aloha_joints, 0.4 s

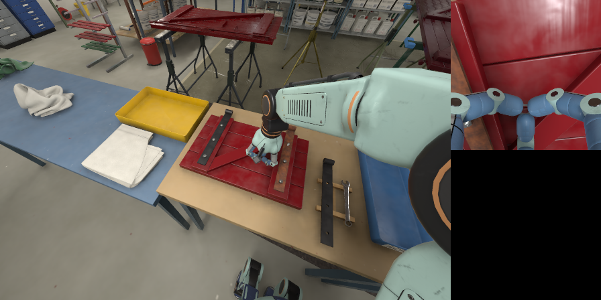R joints -35 19 100 -8 53 -19, 390 275 78, 2 0 -100, 53 85 1, 8, tips 0 -12 132, 10 5 132, -11 6 132. Torso joints 224. Base. Camera 40 244 582, 52 27 -81, 46 -89 0
[-0.611, 0.324, 1.742, -0.132, 0.924, -0.332, 0.05, 0.000, -0.012, 0.132, 0.010, 0.005, 0.132, -0.011, 0.006, 0.132, 0.224, 0.000, 0.000, 0.000]

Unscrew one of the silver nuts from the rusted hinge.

[-0.610, 0.387, 1.770, -0.122, 0.859, -0.220, 0.00, 0.000, -0.005, 0.127, 0.000, 0.000, 0.124, -0.001, -0.001, 0.124, 0.224, 0.000, 0.000, 0.000]
